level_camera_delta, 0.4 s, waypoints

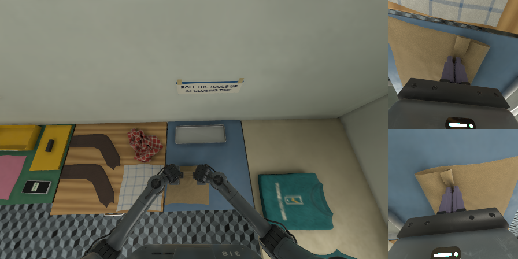R 37 896 50, 0 100 0, 1 0 -100, 6. L -103 893 50, 0 100 0, -1 0 100, 7. Base. Head 0 69. Camera 918, 0 93 36, 100 0 0

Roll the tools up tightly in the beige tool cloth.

R500491498500500500505 L500492498500500500504 B500500500
